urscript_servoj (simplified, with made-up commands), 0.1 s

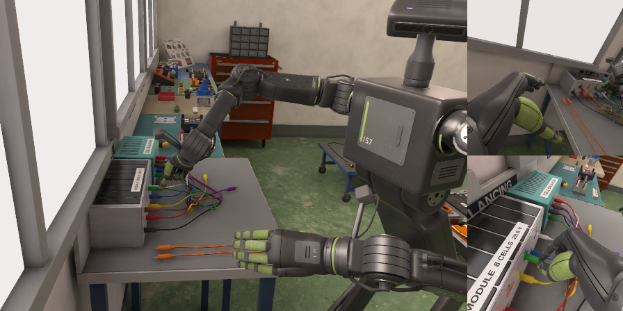R joints 97 32 -122 78 -114 88 -11, 595 -340 88, 43 -12 -90, -33 -94 -3, 0, tips 15 39 123, 17 56 125, 7 44 67, -10 41 60, -22 40 54. L joints 32 50 -27 99 102 -42 14, 528 161 190, -2 -85 -53, -96 17 -23, 96, tips 15 12 123, 21 -106 124, 4 -106 125, -13 -107 122, -28 -104 102. Torso joints 456. Base. Camera 872 684 602, -42 -83 -36, -90 42 6
right: servoj([1.6920, 0.5518, -2.1371, 1.3538, -1.9821, 1.5406, -0.1862])
right: rq_move(255)
right: set_thumb([0.015, 0.039, 0.123])
right: set_index([0.017, 0.056, 0.125])
right: set_middle([0.007, 0.044, 0.067])
right: set_ring([-0.010, 0.041, 0.060])
right: set_little([-0.022, 0.040, 0.054])
left: servoj([0.5523, 0.8721, -0.4706, 1.7268, 1.7768, -0.7408, 0.2393])
left: rq_move(0)
left: set_thumb([0.015, 0.012, 0.123])
left: set_index([0.021, -0.106, 0.124])
left: set_middle([0.004, -0.106, 0.125])
left: set_ring([-0.013, -0.107, 0.122])
left: set_little([-0.028, -0.104, 0.102])
set_torso([0.456])
set_base([0.000, 0.000, 0.0000])

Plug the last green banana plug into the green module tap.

right: servoj([1.7357, 0.6271, -2.0855, 1.4318, -1.9224, 1.5474, -0.1481])
right: rq_move(216)
right: set_thumb([0.015, 0.026, 0.125])
right: set_index([0.015, 0.068, 0.126])
right: set_middle([0.006, 0.044, 0.073])
right: set_ring([-0.010, 0.041, 0.065])
right: set_little([-0.021, 0.039, 0.059])
left: servoj([0.5478, 0.8776, -0.4687, 1.7363, 1.7757, -0.7370, 0.2436])
set_base([0.000, 0.000, 0.0003])
